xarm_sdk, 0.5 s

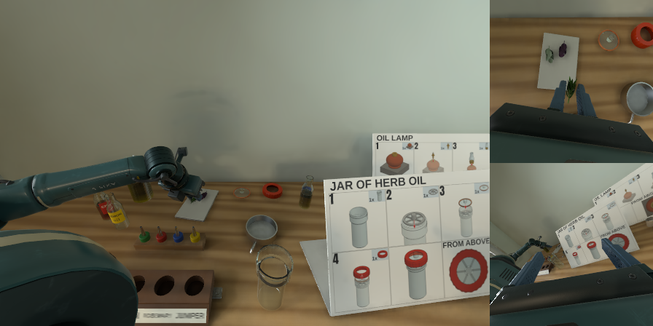R 326 -410 309, 60 80 -7, 72 -57 -39, 110. L 429 417 109, 49 12 -87, 22 -97 -1, 21. Base. Head 30 30. Camera 108 45 500, 75 43 -50, 50 -87 0
right.set_servo_cartesian([325.8, -410.4, 309.1, -100.2, -66.9, -27.5])
right.set_gripper_position(850)
left.set_servo_cartesian([428.9, 417.3, 109.4, -179.1, -30.0, 12.4])
left.set_gripper_position(160)
base.move(0.0, 0.0, 0.0)
head.move(30.0, 29.9)

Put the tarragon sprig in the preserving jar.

right.set_servo_cartesian([325.9, -410.1, 309.1, -100.2, -66.9, -27.4])
left.set_servo_cartesian([417.4, 382.3, 136.4, -180.0, -27.5, -8.8])
left.set_gripper_position(137)
